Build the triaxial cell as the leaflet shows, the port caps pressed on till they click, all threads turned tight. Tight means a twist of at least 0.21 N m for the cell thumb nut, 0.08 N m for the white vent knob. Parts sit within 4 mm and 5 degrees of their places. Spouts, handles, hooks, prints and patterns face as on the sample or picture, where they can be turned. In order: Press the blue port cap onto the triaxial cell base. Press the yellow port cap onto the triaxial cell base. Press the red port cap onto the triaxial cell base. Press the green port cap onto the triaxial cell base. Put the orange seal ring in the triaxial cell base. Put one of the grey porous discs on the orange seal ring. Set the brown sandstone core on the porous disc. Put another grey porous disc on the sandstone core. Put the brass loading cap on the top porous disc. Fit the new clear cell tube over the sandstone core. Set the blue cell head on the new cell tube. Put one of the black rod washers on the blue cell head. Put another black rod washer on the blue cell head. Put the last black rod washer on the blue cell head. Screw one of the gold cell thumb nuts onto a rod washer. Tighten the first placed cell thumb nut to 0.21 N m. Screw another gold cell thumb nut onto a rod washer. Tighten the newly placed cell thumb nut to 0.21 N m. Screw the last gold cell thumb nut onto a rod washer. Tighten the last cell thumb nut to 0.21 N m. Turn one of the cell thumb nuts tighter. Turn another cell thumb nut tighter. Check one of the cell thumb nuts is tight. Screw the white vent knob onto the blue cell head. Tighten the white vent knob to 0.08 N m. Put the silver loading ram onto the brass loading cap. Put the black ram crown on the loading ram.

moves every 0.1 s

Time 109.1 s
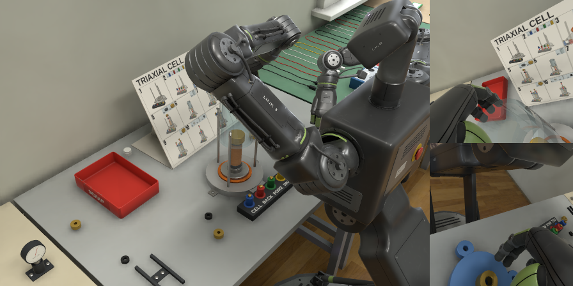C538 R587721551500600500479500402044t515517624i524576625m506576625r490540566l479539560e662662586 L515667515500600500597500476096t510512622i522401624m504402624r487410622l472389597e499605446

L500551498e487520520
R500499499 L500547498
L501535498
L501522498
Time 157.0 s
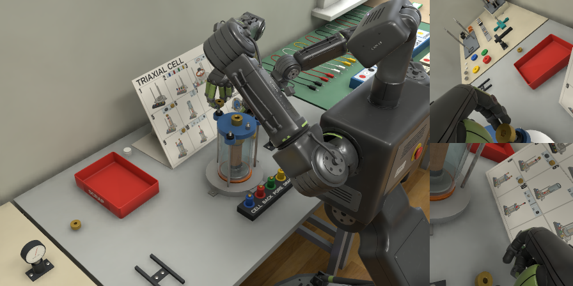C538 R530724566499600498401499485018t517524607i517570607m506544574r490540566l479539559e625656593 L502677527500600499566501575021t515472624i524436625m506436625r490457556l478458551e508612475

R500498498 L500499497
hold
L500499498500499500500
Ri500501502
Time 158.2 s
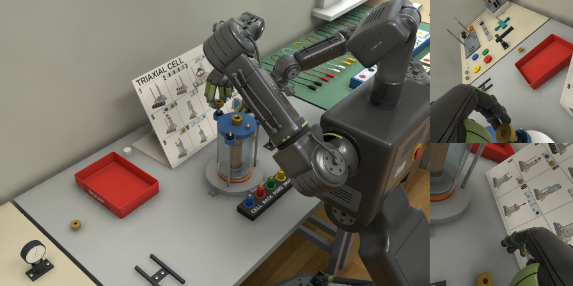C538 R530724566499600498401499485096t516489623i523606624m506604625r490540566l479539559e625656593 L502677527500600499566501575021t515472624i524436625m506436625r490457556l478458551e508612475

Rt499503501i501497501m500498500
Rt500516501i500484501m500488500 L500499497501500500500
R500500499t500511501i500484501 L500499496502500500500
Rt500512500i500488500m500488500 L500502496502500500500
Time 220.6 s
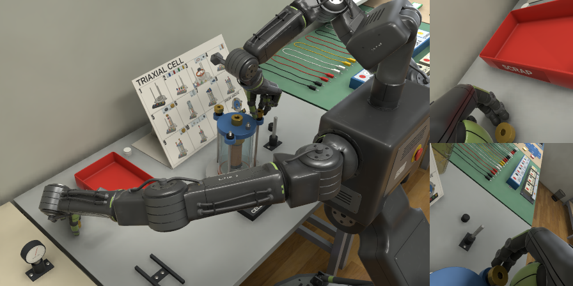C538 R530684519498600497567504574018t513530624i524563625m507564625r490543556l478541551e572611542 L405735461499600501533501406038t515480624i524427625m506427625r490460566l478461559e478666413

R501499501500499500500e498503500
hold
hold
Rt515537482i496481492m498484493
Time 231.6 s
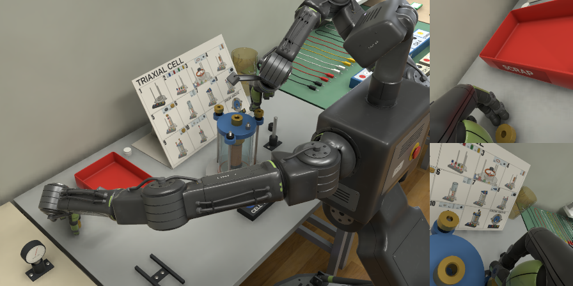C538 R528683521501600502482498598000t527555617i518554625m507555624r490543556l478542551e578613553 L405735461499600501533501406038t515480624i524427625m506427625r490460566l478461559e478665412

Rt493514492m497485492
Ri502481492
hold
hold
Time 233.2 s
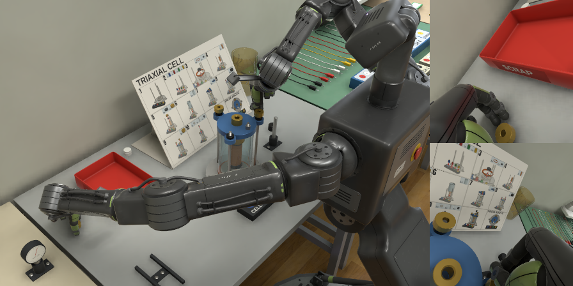C538 R529684523501600504483497598000t527553614i517551625m504550622r490543557l478542552e578613554 L405735461499600501533501406038t515480624i524427625m506427625r490460566l478461559e478666413

Rt493469507i503520503m502519503r500498508l501498506
Rt493466507i503525504m501519503r500499504l500498504
Rt492467508i502519502m501518503r500500502l500499502
Rt489467508i502510500m501509501r500500502l500500502
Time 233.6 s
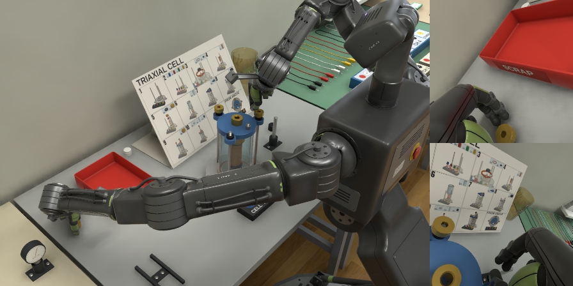C538 R528683524500600504484496599015t524543615i520575629m506571625r490541562l478540556e578613554 L405735461499600501533501406038t515480624i524427625m506427625r490460566l478461559e478666413

Rt488465509i503503499
Rt486463508
Rt484463508i502499499r500500502l501500501
Rt482459506i501497498
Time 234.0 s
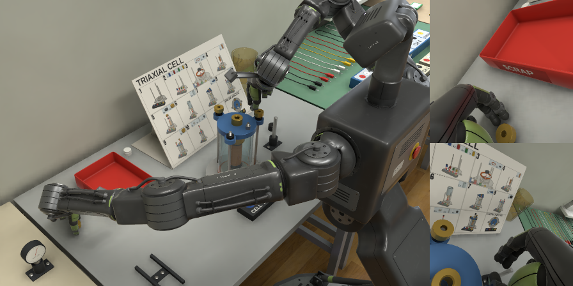C538 R527682524500600504484496599019t522541618i523576628m506573625r490541565l479540558e578613554 L405735461499600501533501406038t515480624i524427625m506427625r490460566l478461559e478665412

Rt481458505r500499501
Rt480456504r500499501l500499501
Rt480454503i500499499
Rt478452502i501499499 Lt499500500
Rt477449500
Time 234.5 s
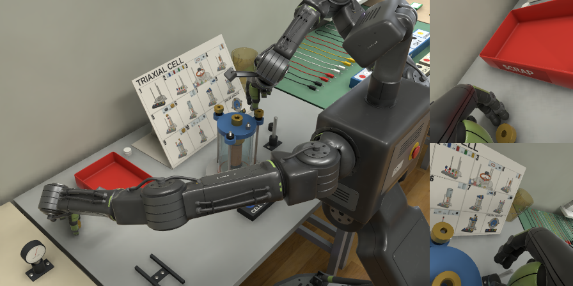C538 R527682524499600504485496599019t521539620i523573626m506573625r490540566l478539559e578612554 L405735461499600501533501406038t515480624i524427625m506427625r490460566l478461559e478665412

Rt477450500 Lm500499500
Rt477451499
Rt477452498
Rt476453498
Rt476454498
Rt476455499
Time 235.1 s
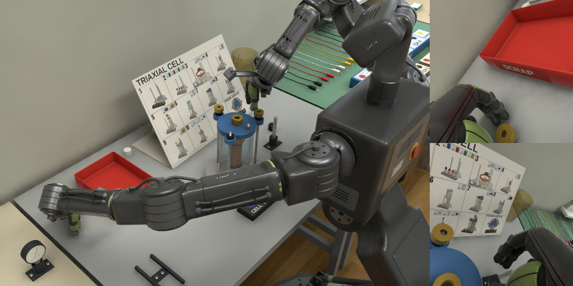C538 R526682524499600504485496599019t519539621i524573625m506573625r490540566l478539560e578612554 L405735461499600501533501406038t515480624i524427625m506426625r490460566l478461559e478665412

Rt475456499
Rt476456499
Rt476457499
Rt476457499
R511505489t477458499
R512505484498495497500t479458500 Lm500501500
R514505480497492497500t481457501
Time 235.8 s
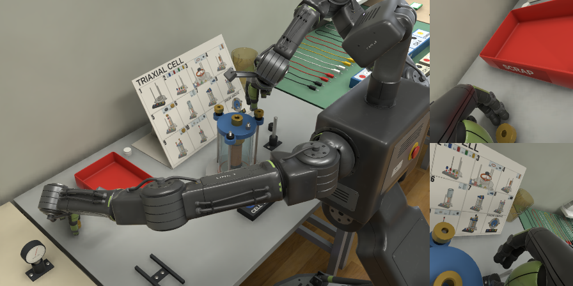C538 R526682524499600504484496599016t520542620i524573625m506573625r490540566l478539560e578612554 L404735461499600501533501406038t515480624i524427625m506427625r490460566l478461559e478665412

R515505479496488497500t480455502 Lt499501500
R515504481496484496500t483451504
R514504482496476496500t483447505 Lm500499501
R513504483497468496500 Lt500499500
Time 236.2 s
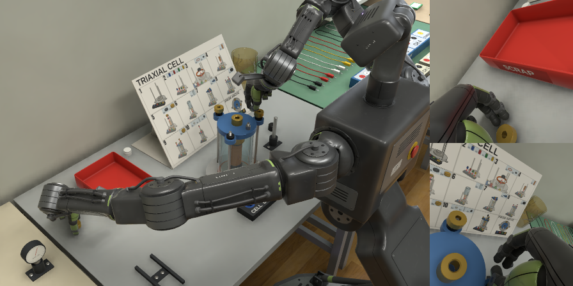C538 R528683521501600501464499593007t524551616i524573625m506573625r490540566l478539560e580613557 L404735461499600501533501406038t515481624i524427625m506428625r490460566l478461559e478665411

R513504484497462495500t482443506
R515504485497459495500t482442506
R514507494498459497500t482456500m500499500e522517531
R503503501497460499500t502508500e524518531
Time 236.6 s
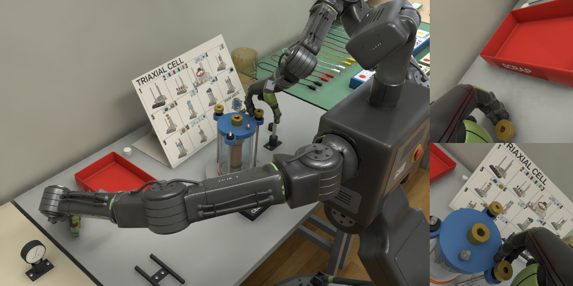C538 R532683516504600500419503559065t507496623i524574625m506579626r490540566l478539560e588618568 L406734459498600501533502406038t515480624i524427625m506426626r490460566l478461559e478665412

R500504500497463498500t507522502m501493499 Lm500500499
R500502498497468498500t508523502m501492499
R501499497498480500500t504513500m500493498
Rm500495499
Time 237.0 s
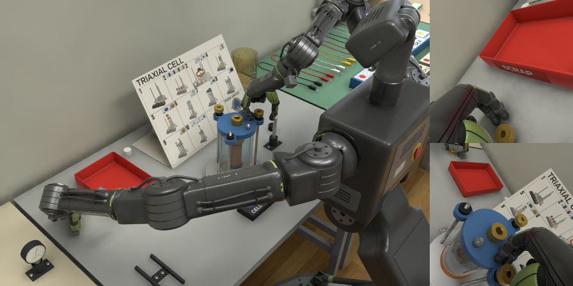C538 R531684517505600500402505518039t514518625i524573625m507573626r490540566l478539560e596625578 L405735461499600501533501406038t515480624i524427625m506427625r490460566l478461559e478666413

hold
Rm500496499
Rm500497499
Rt501504500i499498500m500496499r500500499l500500499
Rt501509498i499495499m500494498r500500497l501501498
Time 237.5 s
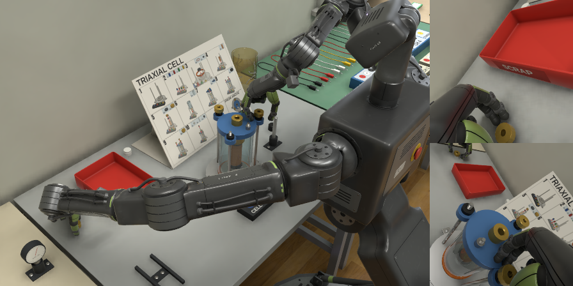C538 R531684516505600500402505517036t515521624i524573625m507573626r490540566l478539559e596625578 L405735461499600501533501406038t515480624i524427625m506427625r490460566l478461559e478666413

Rt501512498i499494499m500492498l501501497
Rt500498500i500501500m500499499r500500501l500500501
R502498501
R502498501500500501500l500500502
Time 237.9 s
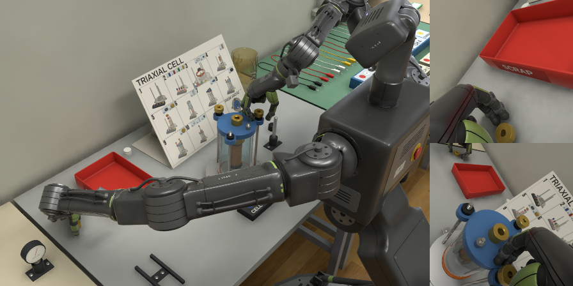C538 R531684517505600500402505517031t515525624i523571625m507573625r490540565l478539559e596625578 L405735461499600501533501406038t515480624i524427625m506427625r490460566l478461559e478666413

R501497503500500502500m499498500
R500496505499500503500
R499496506499500503500m499497499
R499496506499500503500m500497499
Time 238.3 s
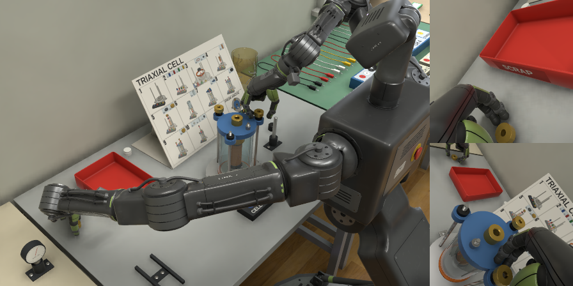C538 R531683518502600499401502517034t515522624i523572625m506572625r490540566l479539559e598626580 L405735461499600501533501406038t515480624i524427625m506427625r490460566l478461559e478666413

R500497504500500503500m500499499
R501498502500500502500m501501500
hold
hold
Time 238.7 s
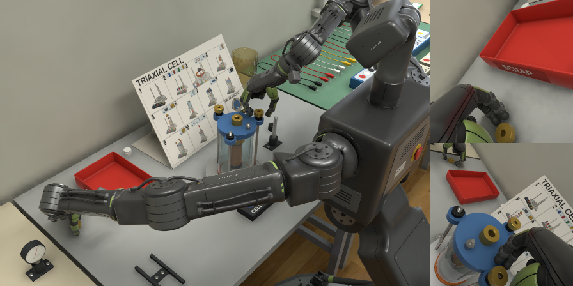C538 R530682519499600498401499517034t515522624i523572625m506572625r490540566l479539559e600627581 L405735461499600501533501406038t515480624i524427625m506427625r490460566l478461559e478666413

R500499501500501500500t500504500i500496500m500496500
R500499501500503500500
R501499501500506500500
R502499500500509501500t500503500i500496500m500496500
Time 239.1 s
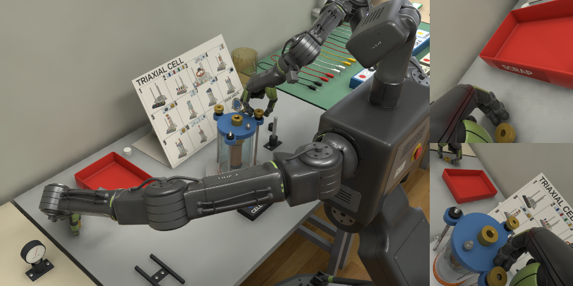C538 R530682520499600498402500521027t515526624i523568625m506568625r490540566l479539559e599626580 L405735461499600501533501406038t515480624i524427625m506427625r490460566l478461559e478666413

R502499500500512501500t500503500m500496500
R501499500501513500500t500498500i500496500
R501499500501514500500i500499500m500496500e489489488
R501499500500514500500t501507499i500498500m500498500
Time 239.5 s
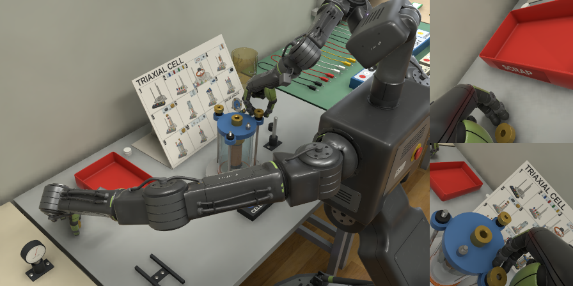C538 R530682520499600498408499540025t515525624i523565625m506564625r490540566l479539559e595623576 L405735461499600501533501406038t515480624i524427625m506427625r490460566l478461559e478666413

R502499500500514500500t502522494i499492497m499492496r500500498l500500498
R502499500500514501500t503532488i498486495m499487493r500500497
R502499500501513501500t503530489m499487494l501500497
R501499500501513500500t504529489i498486495m500486494r500500497
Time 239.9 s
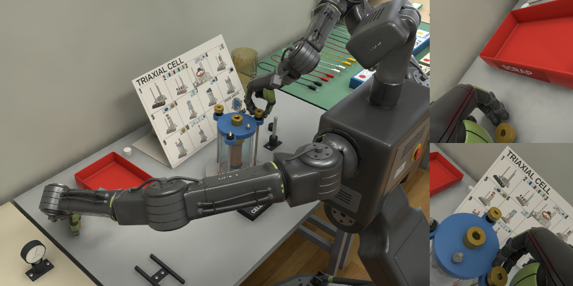C538 R530683519498600498418499558019t514529624i523564625m506563624r490540564l479539557e591620572 L405735461499600501533501406038t515480624i524427625m506427625r490460566l478461559e478666413

R501499501500514500500t504530488i498485495r500500497l501501498
R501499501500514500500t505532487i498485495m499485493l501500498
R501499500501514500500t505534486i498484495m499484493r500500497l500500498
R501499500501514501500m499484493l500500498e490492487
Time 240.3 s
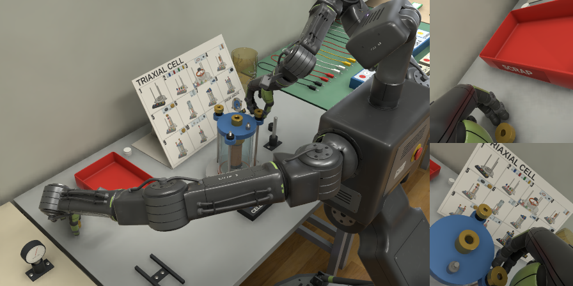C538 R530683519499600499433500574019t514529624i524563625m506563624r490540561l479540555e586618567 L405735461499600501533501406038t515480624i524427625m506427625r490460566l478461559e478666413

R501499501500514501500r500501497l500500498
R502499501500514500500
R502499500501513500500t508534485r500501498l500501498
R501499500501513500500
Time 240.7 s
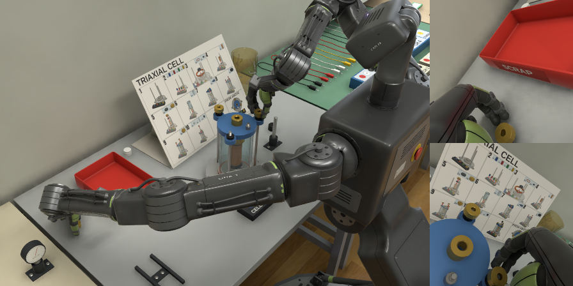C538 R530683519498600499449500586019t513529624i525562625m507564625r490541558l479540552e583616562 L405735461499600501533501406038t515480624i524427625m506427625r490460566l478461559e478666413

R502499500500514501500
R501499500500514501500i496485494r499501499l500501499
R501499501500514500500
R501499500500514500500e495491485
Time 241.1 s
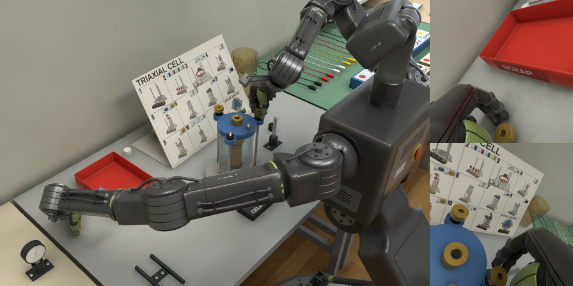C538 R530683519498600499469500595019t514529624i523563625m507564625r490541556l478541551e579615558 L405735461499600501533501406038t515480624i524427625m506427625r490460566l478461559e478666413

R501499500501514500500r500502499e498485481
R502499500501514501500
R502499501500514501500
R501499501500513500500
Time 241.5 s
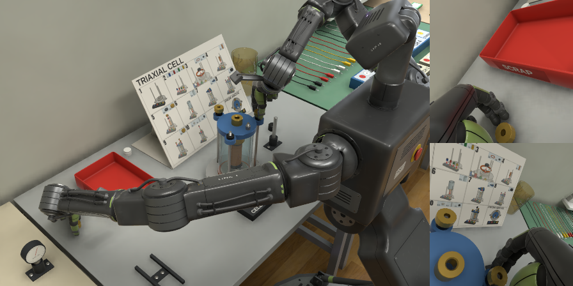C538 R530683519498600500490500599019t514529624i523564625m507564625r490543556l478542551e578612552 L405735461499600501533501406038t515480624i524427625m506427625r490460566l478461559e478666413

R501499501501513500500e490505494
R501499501501514500500
R501499501500514500500
R502499500500514501500
